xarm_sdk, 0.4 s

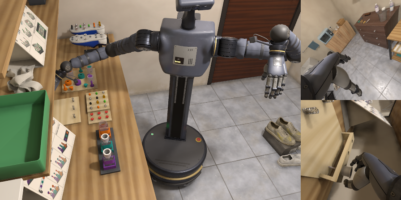R 244 -830 105, 11 -75 -65, 99 13 2, 32, tips 14 14 124, 15 79 125, 7 43 74, -10 40 66, -22 39 59. L 421 354 471, 0 0 -100, -100 0 0, 96, tips 15 12 123, 21 -106 124, 4 -106 125, -13 -107 122, -28 -104 102. Base. Camera 1352 -9 1184, -73 -10 -68, -15 99 1
right.set_servo_cartesian([244.5, -830.3, 104.6, 178.3, 49.7, 96.1])
right.set_gripper_position(283)
right.move_thumb(14.4, 14.4, 124.0)
right.move_index(14.9, 79.2, 125.4)
right.move_middle(6.5, 43.4, 74.1)
right.move_ring(-9.9, 40.2, 66.0)
right.move_little(-21.6, 39.3, 59.1)
left.set_servo_cartesian([420.6, 354.3, 470.9, 180.0, 0.0, -90.0])
left.set_gripper_position(850)
left.move_thumb(15.0, 12.0, 123.1)
left.move_index(21.1, -105.7, 124.2)
left.move_middle(4.0, -106.2, 125.3)
left.move_ring(-12.5, -106.9, 121.5)
left.move_little(-28.1, -104.4, 102.2)
base.move(0.0, 0.0, 0.0)

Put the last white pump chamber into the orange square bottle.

right.set_servo_cartesian([244.8, -830.3, 104.8, 178.3, 49.7, 96.1])
right.set_gripper_position(209)
right.move_thumb(15.2, 20.3, 124.1)
right.move_index(14.9, 72.4, 125.4)
right.move_middle(6.5, 43.5, 74.2)
right.move_ring(-10.0, 40.1, 65.5)
right.move_little(-21.7, 39.5, 58.5)
left.set_servo_cartesian([420.7, 354.2, 470.9, 180.0, 0.0, -90.0])
